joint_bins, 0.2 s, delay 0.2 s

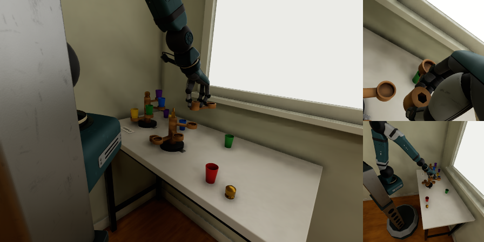R joints 45 6 136 0 13, 385 -295 224, 11 7 -99, 57 -82 1, 28, tips 15 24 124, 22 66 125, 4 67 125. Torso joints 667. Base. Camera -238 -230 367, 94 -3 -33, -1 -100 6

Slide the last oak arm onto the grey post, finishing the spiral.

111 136 125 121 128 34 128 128 128 128 128 128 128 128 128 128 128 128 128
